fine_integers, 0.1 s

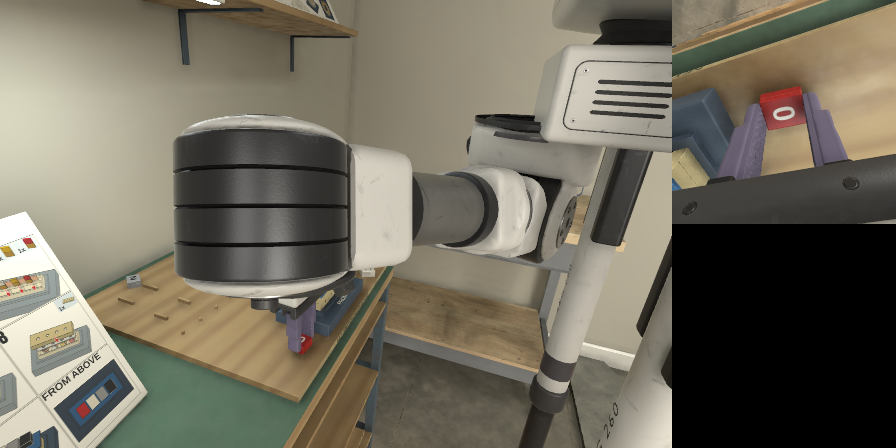R 524 10 36, -1 0 -100, 7 100 0, 31. Base. Camera 276 495 450, 35 -87 -36, -92 -39 5
52375,1042,3589,-1066,-31336,-40,3054,0,0,0

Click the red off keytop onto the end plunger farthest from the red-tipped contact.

52390,725,6289,-3658,-31142,-48,3,4,7,2
